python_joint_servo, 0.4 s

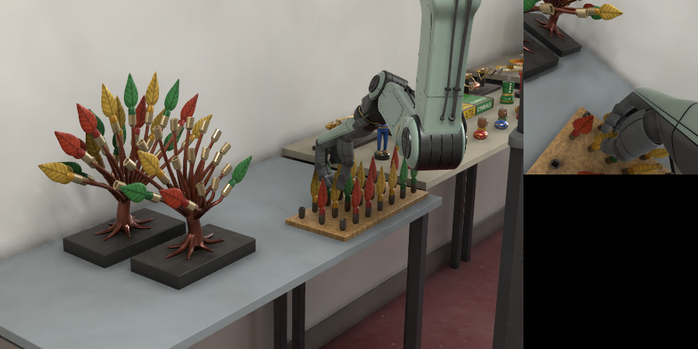R joints 56 0 98 26 -73 -47, 416 -325 103, -1 0 -100, 98 -20 -1, 7, tips 20 44 149, 31 71 150, 8 69 150, -13 48 79. Torso joints 751. Camera -335 1429 780, 45 -83 -33, -88 -47 -1
arm.servo_j([0.982, 0.008, 1.714, 0.454, -1.267, -0.817])
arm.gripper.move(0.007)
arm.move_thumb(0.020, 0.044, 0.149)
arm.move_index(0.031, 0.071, 0.150)
arm.move_middle(0.008, 0.069, 0.150)
arm.move_ring(-0.013, 0.048, 0.079)
torso.move(0.751)

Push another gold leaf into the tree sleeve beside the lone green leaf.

arm.servo_j([0.982, 0.007, 1.708, 0.455, -1.259, -0.821])
arm.gripper.move(0.000)
arm.move_thumb(0.020, 0.046, 0.148)
arm.move_index(0.031, 0.062, 0.150)
arm.move_middle(0.008, 0.066, 0.149)
